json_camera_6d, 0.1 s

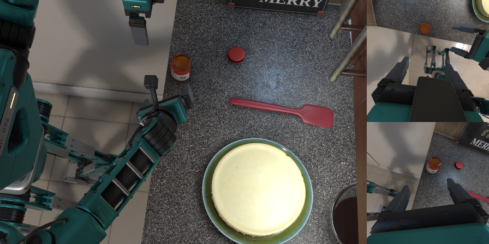R -37 -56 965, 7 -41 91, 92 -33 -22, 94. L -81 -218 859, 0 36 93, -12 93 -35, 94. Camera 1926, 0 -35 -94
{"right": {"position": [-0.037, -0.056, 0.965], "rotation": [-0.385, -0.852, -0.354, 0.920, -0.326, -0.218], "gripper": 0.094}, "left": {"position": [-0.081, -0.218, 0.859], "rotation": [0.993, 0.107, -0.042, -0.115, 0.928, -0.353], "gripper": 0.094}}

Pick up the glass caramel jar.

{"right": {"position": [-0.020, -0.070, 1.003], "rotation": [-0.167, -0.818, -0.550, 0.982, -0.090, -0.164], "gripper": 0.094}, "left": {"position": [-0.081, -0.217, 0.859], "rotation": [0.993, 0.108, -0.042, -0.115, 0.928, -0.354], "gripper": 0.094}}
